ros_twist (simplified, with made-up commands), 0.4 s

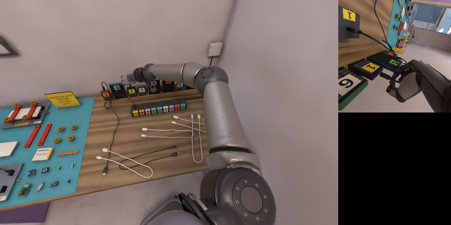R 715 -207 1005, 77 -17 -61, 21 98 0, 0, tips 15 31 90, 16 43 92, 6 37 59, -8 34 53. Base. Head -35 52. Camera 113 -46 1483, 50 -36 -79, -58 -81 0

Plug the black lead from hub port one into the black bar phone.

twist: {linear: {x: -0.002, y: 0.000, z: -0.019}, angular: {x: 0.00, y: 0.00, z: 0.00}}
gripper: {position: 0.000}
thumb: {thumb_x: 0.002, thumb_y: 0.010, thumb_z: -0.006}
index: {index_x: 0.002, index_y: -0.008, index_z: -0.008}
middle: {middle_x: 0.000, middle_y: 0.000, middle_z: -0.008}
ring: {ring_x: 0.000, ring_y: 0.000, ring_z: -0.006}
cmd_vel: {linear: {x: 0.000, y: 0.000}, angular: {z: 0.000}}
head: {pan: 0.00, tilt: 0.00}
